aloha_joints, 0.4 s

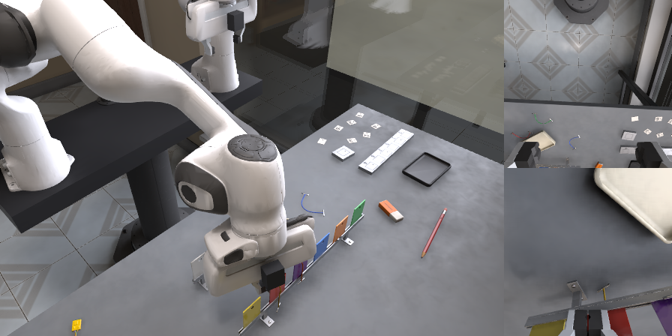R joints 9 48 -2 81 -5 43 34, 814 -275 858, 16 -7 -99, 40 92 0, 1. L joints 32 -15 9 132 3 63 40, 407 50 1094, 0 0 -100, 0 100 0, 80. Camera 1052 -575 1458, -51 57 -65, 75 66 0
[0.555, -0.267, 0.162, 2.300, 0.048, 1.106, 0.690, 1.00, 0.156, 0.833, -0.040, 1.412, -0.084, 0.750, 0.597, 0.02]

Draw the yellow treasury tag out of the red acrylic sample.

[0.555, -0.267, 0.162, 2.300, 0.048, 1.106, 0.690, 1.00, 0.115, 0.852, 0.016, 1.328, -0.068, 0.902, 0.454, 0.00]
